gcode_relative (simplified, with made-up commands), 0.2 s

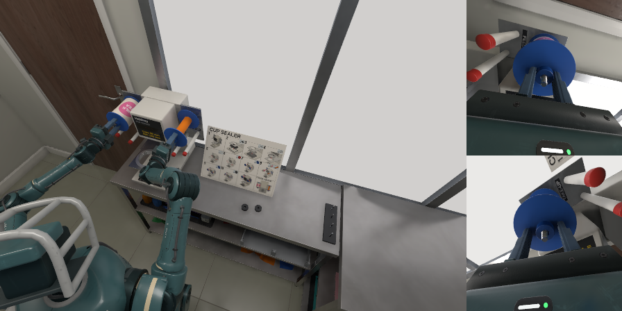R 648 -74 316, 98 -19 0, 6 29 -96, 50. L 705 230 315, 98 -18 0, 0 0 100, 31. Base. Camera -44 -419 1077, 64 7 -76, 13 -99 3

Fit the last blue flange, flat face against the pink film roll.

T1 G91 G1 X-17.6 Y2.8 Z-0.5
T2 G91 G1 X0.0 Y0.0 Z0.0 A0.0 B0.0 C0.0 S0.0
